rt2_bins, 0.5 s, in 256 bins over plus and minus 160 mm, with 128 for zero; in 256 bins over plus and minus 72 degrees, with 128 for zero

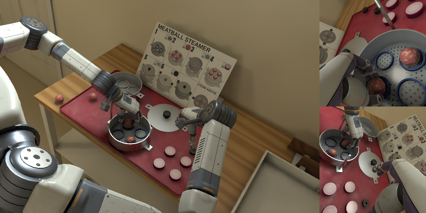R 569 -219 209, 0 0 -100, 37 93 0, 96, tips 15 -12 123, 23 106 124, 6 106 125, -10 40 66, -21 39 60. L 539 47 33, 0 1 -100, -75 66 0, 28, tips 15 -24 125, 24 -67 126, 7 -67 126, -10 -41 65, -21 -39 58. Base. Camera 26 -568 952, 53 47 -71, 75 -65 12

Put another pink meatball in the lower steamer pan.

0 128 128 128 128 128 128 0 128 128 128 128 128 128 128 128 128 128 128 128 128 128 128 128 128 128 128 128 127 134 128 137 128 128 117 128 128 118 128 128 128 129 128 128 129 128 128 128
